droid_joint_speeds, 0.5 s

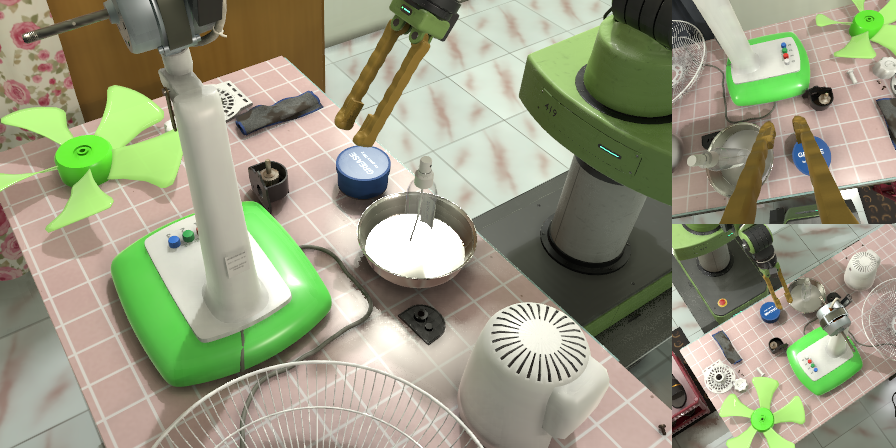R joints -2 -1 128 -1 55 2, 648 17 143, 57 1 -82, 1 -100 0, 25. Torso joints 15. Camera 1014 554 643, -37 -59 -72, -85 53 0

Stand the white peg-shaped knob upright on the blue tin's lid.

[0.33, 0.41, -0.32, 0.13, 0.67, -0.45, 0.74, 0.000]
